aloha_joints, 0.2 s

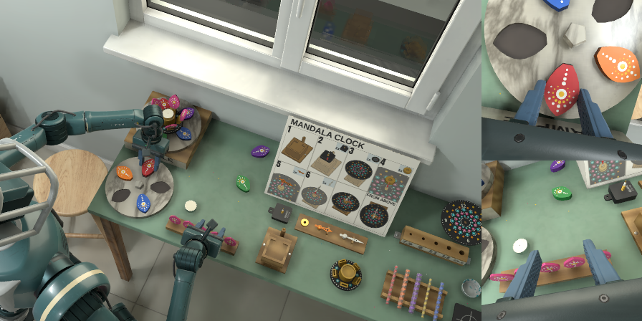R joints 6 43 -10 124 -141 64 11, 489 -245 130, 72 27 -64, 36 -93 0, 56. L joints 69 12 -74 50 -99 94 -121, 533 90 38, -27 -11 -96, -38 92 0, 42. Torso joints 364. Base. Camera -33 -705 1759, 40 30 -87, 68 -73 7
[1.197, 0.204, -1.290, 0.867, -1.725, 1.641, -2.119, 0.39, 0.110, 0.756, -0.173, 2.169, -2.460, 1.120, 0.199, 0.51, 0.364, 0.000, 0.000, 0.000]

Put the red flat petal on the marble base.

[1.201, 0.186, -1.288, 0.822, -1.711, 1.658, -2.142, 0.28, 0.110, 0.756, -0.173, 2.169, -2.460, 1.120, 0.199, 0.51, 0.364, 0.000, 0.000, 0.000]
